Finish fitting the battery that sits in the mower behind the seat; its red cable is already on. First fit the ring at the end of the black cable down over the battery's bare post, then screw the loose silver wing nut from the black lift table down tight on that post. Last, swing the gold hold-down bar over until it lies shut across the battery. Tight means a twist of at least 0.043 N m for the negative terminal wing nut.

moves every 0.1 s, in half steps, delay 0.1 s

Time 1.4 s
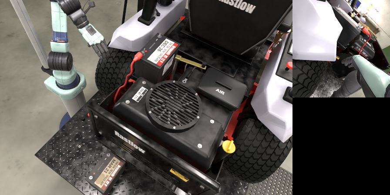C557 R458680434500600500584500446096t515488623i521606624m504606625r487607622l472604602e393665525

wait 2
Ri501500500r500489501l500498501
Ri502500500m501500500r500458494l502476507
Rm502500500r502437467l506446496
Rm502500500r503449447l507439468
Ri501500500r502476456l505461455
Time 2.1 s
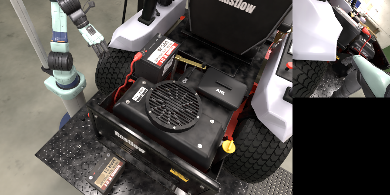C557 R458680434500600500584500446096t515488623i523605624m505606625r488551603l476563606e393665525

Rr501496479l501489465
Rl500501483
Rt500501500i500499500m500499500r500501495
R501488486500502500500t500512501i500485501m500488500l501500497
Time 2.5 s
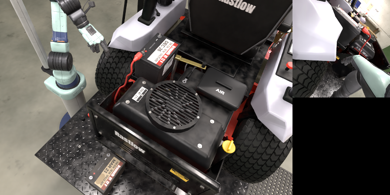C557 R458680434500600500584500446096t515488623i524605624m506606625r490539570l478539562e393665525

R501470466498504498500i500485501
R501446440498508496500t500514501i500487500m500488500
R503428422496510496500t500512500i500489500m500488500
R504418410496510496500t500512500i500495500m500488500e525452426
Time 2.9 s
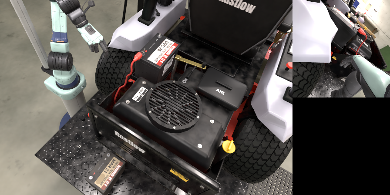C557 R458674428501600499582499443074t515502624i524589625m506593625r490540566l479539560e395659518

R505416406495510493500t500506500i500495500m500494500
R513414407495508493500t500504500i500497500m500495500
R524412412495504491500t500505500i500496500l500500499
R545414424495494489500t501518498i499491499m500492498r500500497l500500497
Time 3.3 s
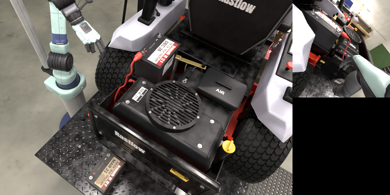C557 R460659411504600497579494439057t515511624i524582625m506583625r490540566l479539560e397651502

R566418438493484487500t500506500i500496500m500496500r500500499l500500499
R586428458493474487500t500496500i500502500m500501500r500500501l500500501
R603438477493466487500
R611448494493462487500
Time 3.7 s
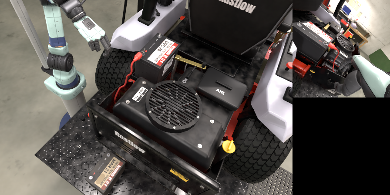C557 R472645401511599494584487447048t515517624i523579625m506580625r490540566l479539559e394644481

R614454502493458485500
R606460506493462485500
R594466505495466488500
R568476504497476492500
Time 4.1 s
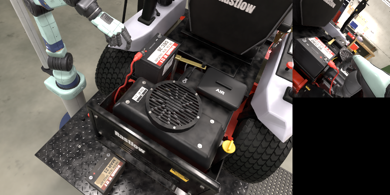C557 R491637401520598494593479469053t515513624i523581625m506581625r490540566l478539560e391643457

R538488501499486494500
hold
hold
hold
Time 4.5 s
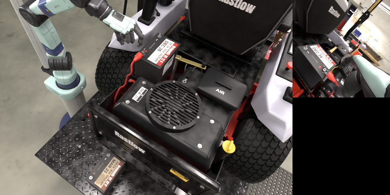C557 R498635401523597495594476478054t515513624i523581625m506581625r490540566l478539560e392644450

hold
hold
R502498496
R507494491502502498500
R513490485502502496500
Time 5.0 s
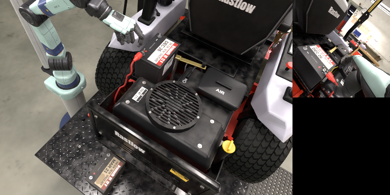C557 R499635400524597495594475477054t515513624i523581625m506581625r490540566l478539560e392644449

R520486480505502492500
R527488472505504492500
R537488467507506491500
R549492466509506491500e540514453
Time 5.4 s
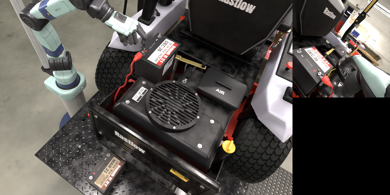C557 R503632396528596497593472474054t515513624i523581625m506581625r490540566l478539560e395645442

R559498467509506493500e552516457
R571504470509506493500e562520459
R581510475507506495500e570522462
R588516482507506495500e575524469
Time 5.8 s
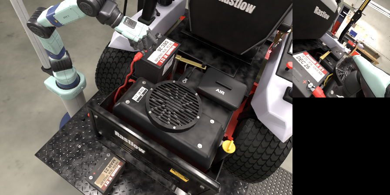C557 R515632391532595501590470469054t515513624i523581625m506581625r490540566l478539560e405649434

R591522492504508496500
R592526502504506498500
R591526510502506498500
R585526518
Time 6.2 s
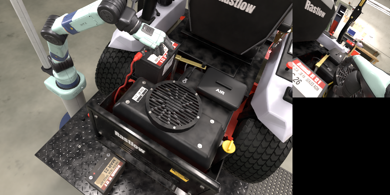C557 R531637390533594503589470465054t515513624i523581625m506581625r490540566l478539560e419654430

R574522523500504498500
R562520522500504500500e551516515
R549516518
R533510515
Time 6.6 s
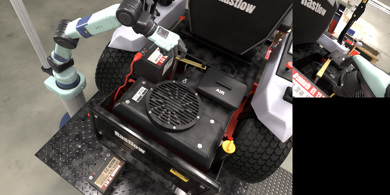C557 R543640394533594502588470463054t515513624i523581625m506581625r490540566l478539560e429657432

R517506508
hold
hold
hold
hold
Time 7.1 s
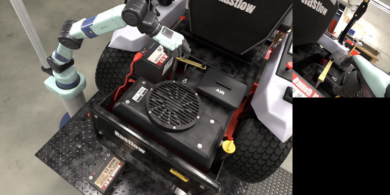C557 R545641395533594502588470463054t515513624i523581625m506581625r490540566l478539560e431658432

R520506496499500494500
R543512490499500490500
R562520486499500488500
R564526486501500490500
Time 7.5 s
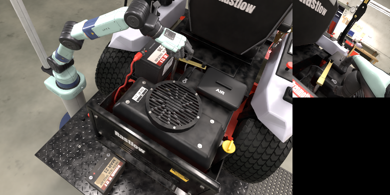C557 R551643393538593501586466463054t515513624i523581625m506581625r490540566l478539560e435660431

R555540491502500498500
R546550498504498504500
R545546512502498502500
R548530526500500498500
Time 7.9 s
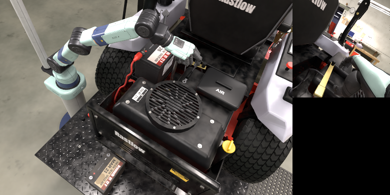C557 R560650393537593503587466463054t515513624i523581625m506581625r490540566l478539560e442665430

R546516542
R541506554
R528500565500500500500
R520502568502500502500t508501501
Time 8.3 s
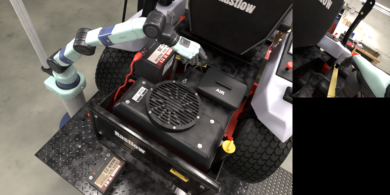C557 R567652401538592503586465463054t512512624i523581625m506581625r490540566l478539560e446667434

R506500527500500500500
R498502480496498498500
R485506448488494499500
R473512441482488504500t499500500
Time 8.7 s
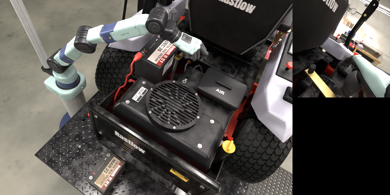C557 R567653401539592501587464465054t516512625i523581625m506581625r490540566l478539560e445666434

R465514447477484508500
R464518457477484510500
R474512472485490509500
R487506487491494505500
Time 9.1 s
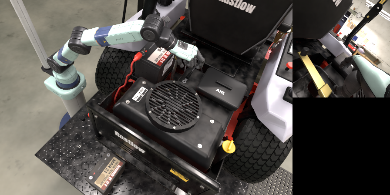C557 R561655393534594492591465477054t515513624i523581625m506581625r490540566l478539560e440664430

R498502496498498502500
hold
hold
R496514502
R494528503
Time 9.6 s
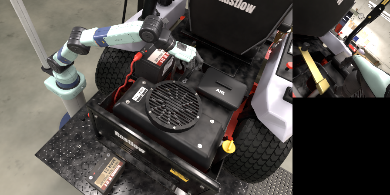C557 R561656392534594492591465479054t515513624i523581625m506581625r490540566l478539560e439663430

R492540503
R492544503
R494544503
R494542501
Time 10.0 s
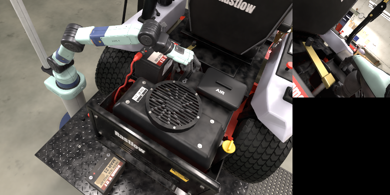C557 R559662393534594492591465479054t515513624i523581625m506581625r490540566l478539560e432659430

R498540502
R498534500
R500524500
hold
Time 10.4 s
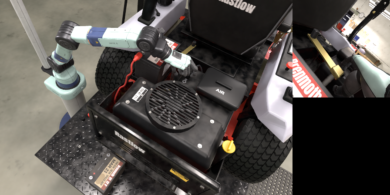C557 R559668393534594492591465478055t515513624i523583625m506582625r490540566l478539560e429657431

R500510500
Ri501496500
Ri501495500m501498500
R500508500t500506500i500499500m501500500
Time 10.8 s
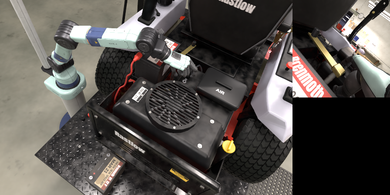C557 R559669393535593491591464478056t515513624i524584625m506583625r490540566l478539560e428657431

R500502502t500512500
R498498504
R497496506t500511500
R495496506t500500499i500497500m499498500
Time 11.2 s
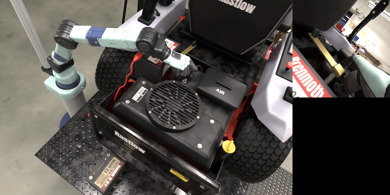C557 R559668394534594492591465478046t515523625i523585625m507583625r490540566l478539560e428657431

R495498506t500502499i500495501m499496500r500500498l500500499
R495498506t500503498i500493500m500494499l500500498
R496498504t500504499r500500497
R496498504l501500498
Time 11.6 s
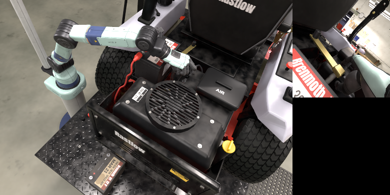C557 R558668395534594492591465478038t515527623i523581625m506580625r490540565l478539558e428656432

R496498504t500502500m500497500
R495498506
R495498506t500502500i500498500
R495496506t500502500i500497500m500498500
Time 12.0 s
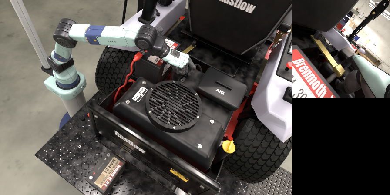C557 R557667395534594492591465478034t515529623i523579625m507577625r490540563l479539557e427656432

R495496506m500498500
R495496506t500502500i500497500m500498500
Rt500503500i500497500m500497500
Rt500504500i500497500m500497500r500501499l500500499
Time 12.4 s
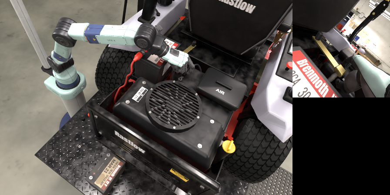C557 R556667396534594492591465478029t516531623i523576625m506575625r490540563l479539557e426655433

Rt500505499i500496500m500496500
Rt500502500i500498500m500498500
Rt500501500i500498500m500498500
Rt500501500i500498500m500498500
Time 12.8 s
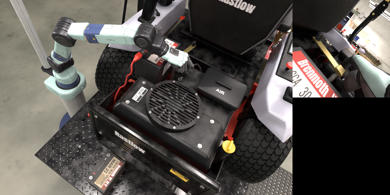C557 R556667396534594492591465478022t516535623i523573625m506572625r490541562l479539556e426655433

Rt500503499i500497499m500497499
Rt500499500i500499500m500499500r500500498l500501498
R498502500r500500497
R496500502l501501498
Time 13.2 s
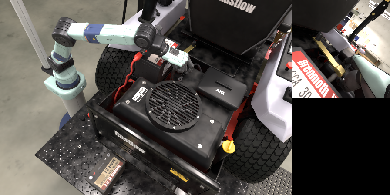C557 R556667396534594492591465478020t516536622i524572625m507572625r490541561l478540555e426655433

R496500504t500499500r500501498l500501498
R498498504r500501498
R498498504
R498498504m500498499
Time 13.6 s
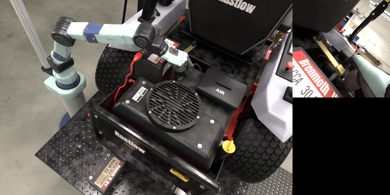C557 R556666397534594492591465478023t515535623i524572625m506572625r490542558l478541553e425655433

R496498504t500501500i500498499m500497499
R496498504
hold
Rt500501500
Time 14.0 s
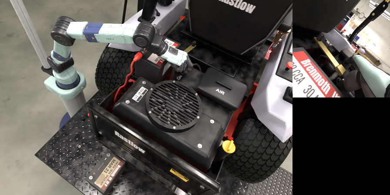C557 R555666397534594492591465478020t516536623i523570624m506570624r490542558l478541553e424654434

Rr500501499
hold
Rl501500499
hold
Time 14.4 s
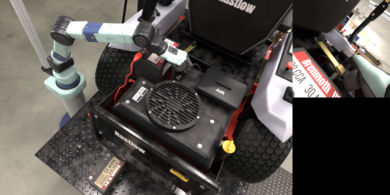C557 R555666397534594492591465478019t516536623i523570624m506570624r490543557l478541553e424654434

hold
Rr499499501l500500501
Rr500499503l500499502
Rr500499504l500499503
Rr500499503l500499503
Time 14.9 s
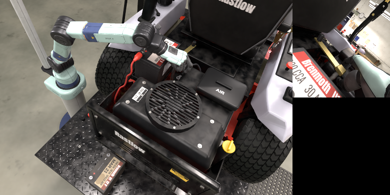C557 R555666397534594492591465478019t516536623i523570624m506570624r490542559l478541553e424654434

R500498500r500499502
Rr500499502
Rt500502500i500499501m500499500r500500501l501500501
R500496500t500503500m500498500
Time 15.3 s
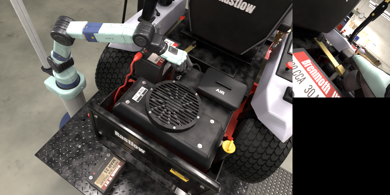C557 R555666397534594492591465478019t516536623i523570624m506570624r490541562l478540556e425654434

R504490498t500504499i500497500m500498500
R508484497t500505498i500496499m500496499
R515480493t500506498i500495499m500496499r500500499l500500499
R521480492t499496503i500497501m500497501r500499504l500499503
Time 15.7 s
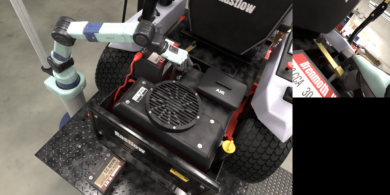C557 R556664397534594492591465479010t516541621i523567624m506566624r490541562l479540556e427655433

R525482490m500498502
R523484492t499495503i500498501m500498502
R516490495t500502500i500495500m500496500
Rt500505500i500494500m500494500
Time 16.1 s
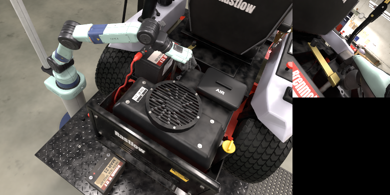C557 R560661396534594492591465478012t515537625i523564626m506563626r490540566l479539559e434659432

Ri500494500m500494500
Rt500504500i500494500m500495500
Ri500494500m500494500
Rt500493500i500503500m500503500
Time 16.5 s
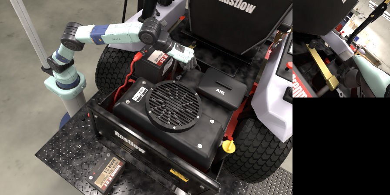C557 R560660396534594492591465478000t515542624i524556626m506557626r490540566l479539559e434660432

R498500500t500480500i500516500m500516500
R496500500i500514500
R492500499i500511500
R490500501
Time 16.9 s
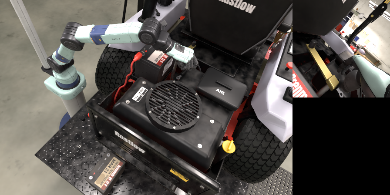C557 R560661396534594492591465478029t515525625i524568626m507570626r490540566l479539559e433659432

R488498501
R488498501
R488500501
R488500501
